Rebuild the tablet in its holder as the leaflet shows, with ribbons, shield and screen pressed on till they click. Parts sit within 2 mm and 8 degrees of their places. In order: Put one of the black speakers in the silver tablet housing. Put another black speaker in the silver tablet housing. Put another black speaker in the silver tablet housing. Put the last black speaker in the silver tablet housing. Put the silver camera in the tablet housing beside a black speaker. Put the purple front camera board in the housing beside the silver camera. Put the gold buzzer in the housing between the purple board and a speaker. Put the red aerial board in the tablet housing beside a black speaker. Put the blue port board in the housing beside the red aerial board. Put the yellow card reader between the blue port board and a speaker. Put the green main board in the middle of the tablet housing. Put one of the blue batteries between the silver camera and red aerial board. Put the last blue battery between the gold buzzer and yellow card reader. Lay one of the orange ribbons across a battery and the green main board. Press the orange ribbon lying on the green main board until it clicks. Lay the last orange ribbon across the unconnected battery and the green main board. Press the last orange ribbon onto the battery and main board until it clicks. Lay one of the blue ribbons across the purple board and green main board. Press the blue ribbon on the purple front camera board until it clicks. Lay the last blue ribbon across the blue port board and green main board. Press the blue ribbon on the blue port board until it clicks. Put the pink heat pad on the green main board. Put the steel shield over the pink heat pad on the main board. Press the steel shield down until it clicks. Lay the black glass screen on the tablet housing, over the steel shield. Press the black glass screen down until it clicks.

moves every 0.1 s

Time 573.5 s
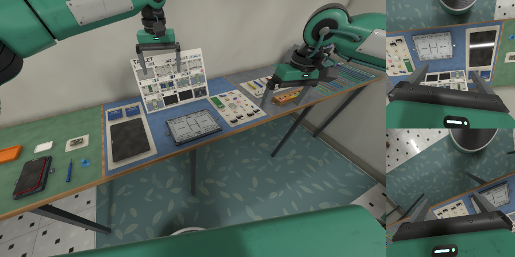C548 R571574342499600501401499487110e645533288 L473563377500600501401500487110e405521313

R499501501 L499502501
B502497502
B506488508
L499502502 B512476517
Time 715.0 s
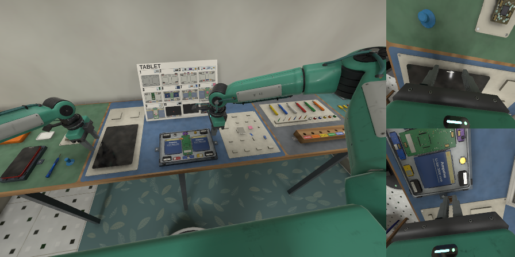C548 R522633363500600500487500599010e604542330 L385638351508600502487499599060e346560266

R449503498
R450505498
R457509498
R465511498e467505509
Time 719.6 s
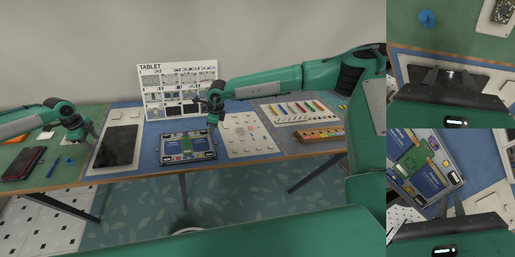C548 R523630365499600501528500596018e603540330 L385638351509600502487499599060e346560266

R551500504500522500500e535497481
R550501505500522500500e536500479
R550502504499522499500e534504479
R550503505500522499500e532503478
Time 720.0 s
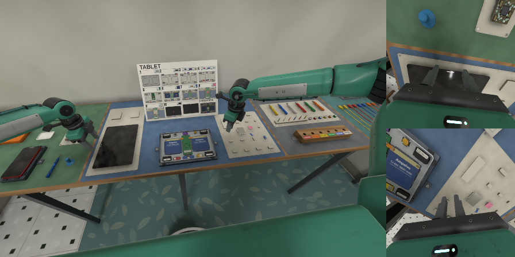C548 R547630367499600500561500579018e618541321 L385638351509600502487499599060e346560266

R551505505500522500500e529503478
R550508504500521500500e526505479
R548511504500521500500e526513479
R542513503500519499500e523518481
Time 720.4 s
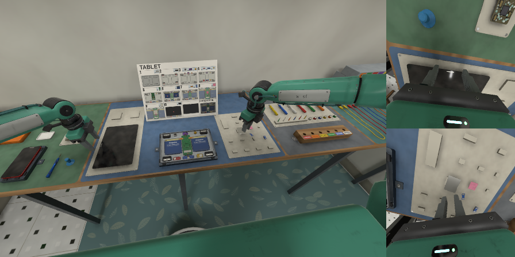C548 R569634369499600500583501555018e631544311 L385638351509600502487499599060e346560266

R534513503500515499500
R523511502500509500500
R513508501500504500500
R506505499
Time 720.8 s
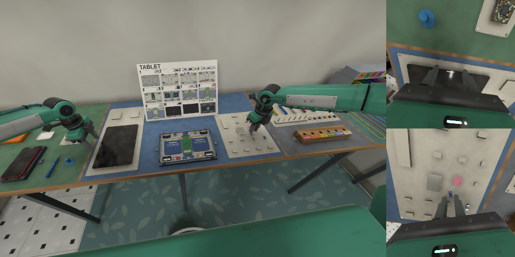C548 R577638370499600500589500545018e636548307 L385638351508600502487499599060e346560266

hold
R500501499
hold
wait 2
R499508499501500500500
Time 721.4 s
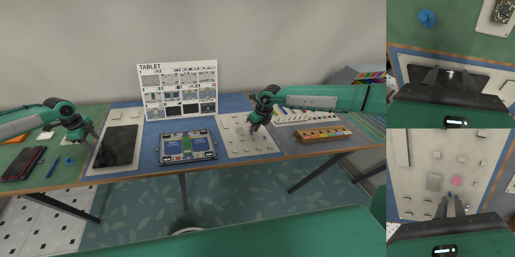C548 R578638370500600501589500545018e636548306 L385638351508600502487499599060e346560266

R498515499
R499515499
R499511500
R499507499
